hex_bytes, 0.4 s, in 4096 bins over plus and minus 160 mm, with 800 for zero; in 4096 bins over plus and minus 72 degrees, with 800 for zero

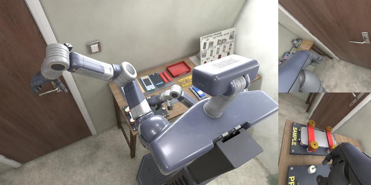R 144 991 598, 0 100 0, -99 0 10, 15, tips 15 25 124, 15 68 125, 7 42 71, -10 41 65, -21 39 59. L -350 552 424, 0 100 0, 98 0 -18, 96, tips 15 12 123, 21 -106 124, 4 -106 125, -13 -107 122, -28 -104 102. Base. Camera 1919, 3 80 60, 100 -4 0

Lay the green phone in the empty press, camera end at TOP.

59B7866D0802802B02D7980080080080080080080180A82480180080C800800800800800800800800800000800800800800800800800800800800800800800800800800800800
